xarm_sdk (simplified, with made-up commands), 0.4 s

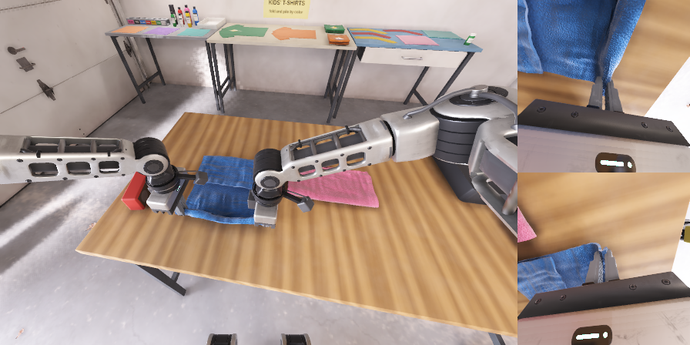R 371 -21 43, 2 0 -100, -99 14 -2, 6. L 405 217 43, 2 0 -100, -99 14 -2, 6. Base. Head 0 48. Camera 119 0 518, 67 0 -74, 0 -100 0
right.set_servo_cartesian([371.2, -21.1, 43.3, -178.8, 0.0, -98.3])
right.set_gripper_position(47)
left.set_servo_cartesian([404.9, 217.1, 42.9, -178.9, 0.2, -98.2])
left.set_gripper_position(50)
base.move(0.0, 0.0, 0.0)
head.move(0.1, 48.1)

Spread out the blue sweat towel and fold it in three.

right.set_servo_cartesian([382.3, -21.9, 65.0, -178.0, 0.1, -98.3])
right.set_gripper_position(58)
left.set_servo_cartesian([415.6, 215.7, 64.2, -178.0, -0.2, -98.2])
left.set_gripper_position(59)
base.move(0.0, -0.1, 0.0)
